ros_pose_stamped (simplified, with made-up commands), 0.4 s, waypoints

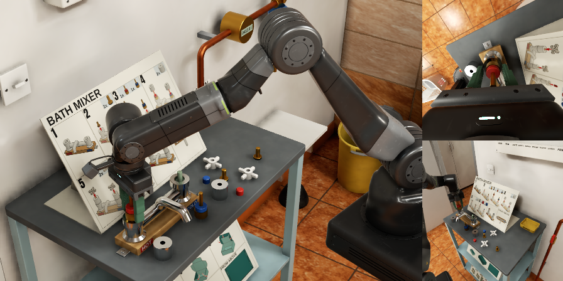R 431 496 96, 0 0 -100, 99 -13 0, 43. Base. Camera -501 1161 1046, 59 -58 -56, -70 -72 0
pose: {position: {x: 0.4309, y: 0.4964, z: 0.0962}, orientation: {x: -0.752, y: -0.659, z: -0.001, w: 0.001}}
gripper: {position: 0.0430}
base: {forward: 0.0000, left: 0.0000, turn_left: 0.000}

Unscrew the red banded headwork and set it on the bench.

pose: {position: {x: 0.4309, y: 0.4966, z: 0.0964}, orientation: {x: -0.750, y: -0.661, z: 0.000, w: 0.001}}
gripper: {position: 0.0030}
base: {forward: -0.0001, left: 0.0000, turn_left: 0.000}
